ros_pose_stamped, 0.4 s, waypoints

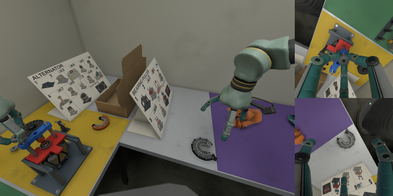R 392 -344 1028, 0 0 -100, 0 100 0, 142, tips 0 -82 147, 71 41 147, -71 41 147. L 390 339 1068, 0 0 -100, -56 83 0, 22, tips 0 19 146, 17 -9 146, -17 -9 145. Base. Camera 110 -12 1390, 78 -12 -62, -15 -99 0
right_pose: {position: {x: 0.3924, y: -0.3439, z: 1.0277}, orientation: {x: 0.000, y: -1.000, z: -0.001, w: 0.000}}
right_gripper: {position: 0.1421}
right_thumb: {thumb_x: 0.0000, thumb_y: -0.0818, thumb_z: 0.1467}
right_index: {index_x: 0.0707, index_y: 0.0408, index_z: 0.1467}
right_middle: {middle_x: -0.0707, middle_y: 0.0408, middle_z: 0.1467}
left_pose: {position: {x: 0.3901, y: 0.3393, z: 1.0684}, orientation: {x: 0.295, y: -0.955, z: 0.002, w: 0.001}}
left_gripper: {position: 0.0223}
left_thumb: {thumb_x: 0.0000, thumb_y: 0.0190, thumb_z: 0.1457}
left_index: {index_x: 0.0172, index_y: -0.0088, index_z: 0.1458}
left_middle: {middle_x: -0.0169, middle_y: -0.0089, middle_z: 0.1454}
base: {forward: 0.0000, left: 0.0000, turn_left: 0.000}

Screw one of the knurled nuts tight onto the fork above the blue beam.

right_pose: {position: {x: 0.3923, y: -0.3445, z: 1.0268}, orientation: {x: 0.000, y: -1.000, z: -0.002, w: 0.000}}
left_pose: {position: {x: 0.3921, y: 0.3390, z: 1.0644}, orientation: {x: 0.295, y: -0.955, z: 0.002, w: 0.001}}
left_gripper: {position: 0.0070}
left_thumb: {thumb_x: 0.0000, thumb_y: 0.0118, thumb_z: 0.1426}
left_index: {index_x: 0.0081, index_y: -0.0037, index_z: 0.1417}
left_middle: {middle_x: -0.0085, middle_y: -0.0031, middle_z: 0.1412}
base: {forward: 0.0007, left: -0.0002, turn_left: -0.001}
